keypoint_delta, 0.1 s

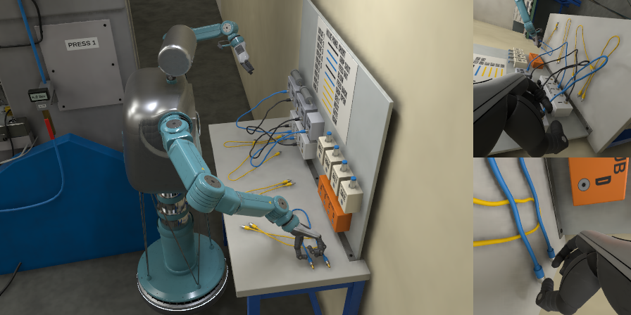R 227 1221 1011, 11 81 -58, 98 0 19, 12, tips 17 28 107, 17 66 107, 6 43 74. L 48 978 1932, 49 87 7, -14 0 99, 12, tips 17 -28 106, 17 -66 108, 7 -44 74. Base. Camera 1245, -1 61 79, 100 2 0

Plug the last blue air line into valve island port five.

R500519499496501502505501503t500500501i500500500m499500500 L500500500500500504501500495t500500500m500500500
